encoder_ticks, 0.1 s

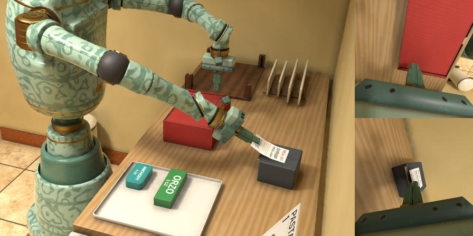R joints 92 21 -123 62 22 -31 31, 757 -184 107, 87 10 -49, 49 -7 87, 0. L joints 91 18 -91 68 118 -103 -11, 578 107 136, 0 -1 -100, -100 6 0, 0. Torso joints 323. Base. Camera 830 -1368 832, -23 84 -49, 96 27 2
3098,2291,649,2751,2293,1692,2406,0,3088,2254,1018,2825,3386,878,1920,0,323,0,0,2048

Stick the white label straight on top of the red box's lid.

3164,2325,633,2848,2362,1648,2384,0,3087,2254,1018,2825,3384,879,1921,0,323,0,0,2048
